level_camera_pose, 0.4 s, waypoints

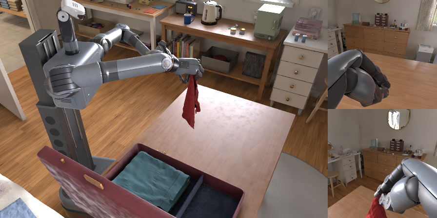R 131 608 1035, 37 74 56, 93 -25 -29, 0, tips 13 45 122, 24 48 124, 6 52 127, -13 48 121. L 101 826 1303, 13 73 -67, -99 17 -1, 0, tips 15 -41 122, 24 -51 125, 6 -51 125, -13 -51 121. Base. Camera 1054, -1 62 79, 100 2 0
R533652509537574556593475471000t500500500i500500500m500500500r500500500 L525707576513573433401517499000t500500500i500500500m500500500r500500500 B500500500

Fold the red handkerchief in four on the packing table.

R533652509537574556593475472000t509528485i498480490m500485492r500501500 L520705560510563423401513498000t500498499i500502499m500501499
